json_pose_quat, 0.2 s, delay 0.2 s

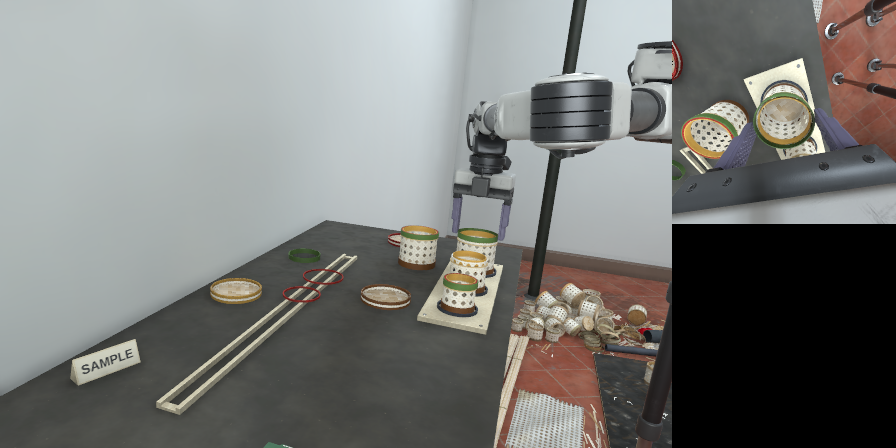R 529 -18 96, 0 0 -100, -100 9 0, 82. Base. Camera 434 1045 357, 35 -90 -25, -93 -37 5
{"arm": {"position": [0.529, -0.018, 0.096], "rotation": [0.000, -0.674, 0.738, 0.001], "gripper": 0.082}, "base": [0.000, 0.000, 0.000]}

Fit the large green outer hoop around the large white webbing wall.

{"arm": {"position": [0.529, -0.018, 0.082], "gripper": 0.072}}
